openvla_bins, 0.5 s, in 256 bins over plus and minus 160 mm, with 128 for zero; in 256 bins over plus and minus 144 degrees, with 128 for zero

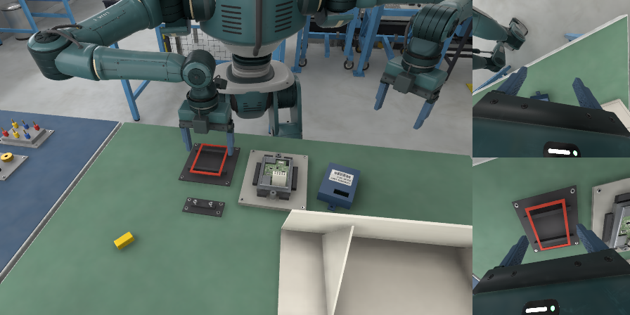R -66 -25 754, 4 74 68, 98 10 -17, 95. L 385 -105 725, 3 72 69, 63 52 -58, 91. Base. Camera 1400, -3 -73 -68

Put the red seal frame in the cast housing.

127 131 131 128 127 128 221 128 128 128 128 128 128 211 128 128 128
